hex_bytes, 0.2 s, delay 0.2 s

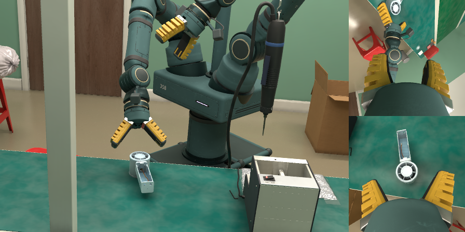R -57 545 1104, 14 71 -69, -98 0 -20, 87. L 9 288 1180, -63 75 -19, -54 -60 -59, 67. Camera 615, 3 38 93, 100 -7 0

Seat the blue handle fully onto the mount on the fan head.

8337FF74C8008008000008008008008008008003E4
